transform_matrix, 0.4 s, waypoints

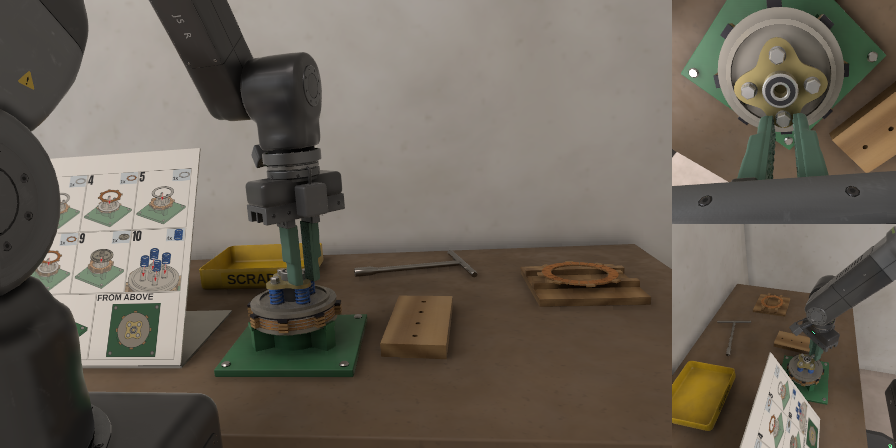R 417 -146 930, 0 0 -100, 71 -70 0, 14. Base. Camera -218 -307 1128, 96 17 -21, 16 -98 -8
matrix: 0.700 0.714 -0.003 0.417 0.714 -0.700 -0.004 -0.146 -0.005 0.001 -1.000 0.930; gripper: 0.014
base: 0.000 0.000 0.000

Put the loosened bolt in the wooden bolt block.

matrix: 0.855 0.519 -0.005 0.416 0.519 -0.855 0.004 -0.144 -0.002 -0.006 -1.000 0.934
